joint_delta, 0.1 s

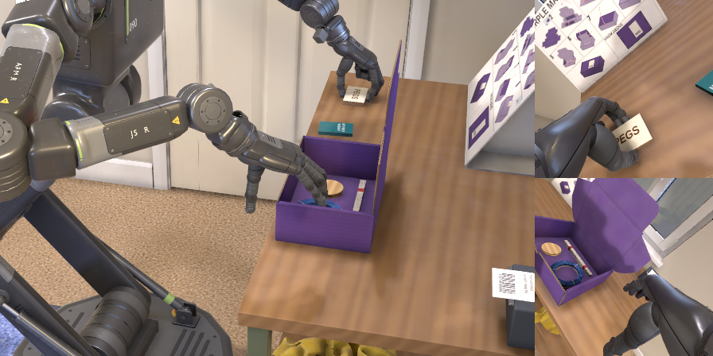R joints 21 73 -26 127 56 -52 23, 427 -269 913, 12 6 -99, 90 42 14, 95, tips 15 -8 124, 21 102 126, 4 102 126, -13 102 121, -28 100 105. L joints 13 76 -34 98 52 -35 32, 441 466 774, 0 0 -100, -100 -4 0, 46, tips 15 -13 124, 24 -74 125, 6 -74 125, -10 -40 64, -21 -39 58. Torso joints 290. Base. Camera 678 -1459 1662, -20 84 -50, 97 24 2

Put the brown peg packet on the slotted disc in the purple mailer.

R499501500500500501500499t500501500i500500500m500500500r500499500l500501500 L503513504513510493503484t501487499i499507499m500506499r500500497l501500498 B500500500
